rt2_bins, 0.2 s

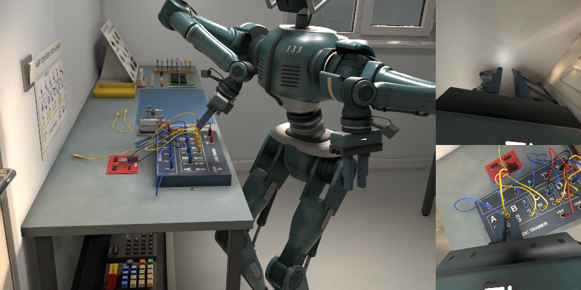R 346 -94 168, 38 -42 -82, -73 -68 0, 9. L 330 463 180, 4 17 -98, 97 -26 -1, 26. Base. Camera 1180 989 628, -60 -72 -36, -78 63 4

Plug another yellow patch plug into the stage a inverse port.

0 119 145 98 107 108 164 255 128 128 128 128 128 128 194 128 128 128
